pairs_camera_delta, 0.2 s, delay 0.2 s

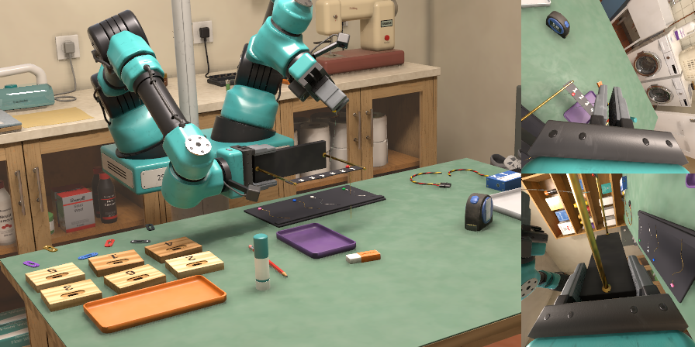R 13 -16 1783, 85 -18 50, 4 96 27, 60. L 149 -141 1698, 63 66 -41, -33 -25 -91, 8. Camera 1401, -5 -96 -27

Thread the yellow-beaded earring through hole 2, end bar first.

R: position x=+0 y=-1 z=+0 rotation rx=+0.0 ry=+0.1 rz=-0.6 grip=-10 | L: position x=+1 y=+3 z=+0 rotation rx=-0.1 ry=+0.1 rz=+0.0 grip=-1
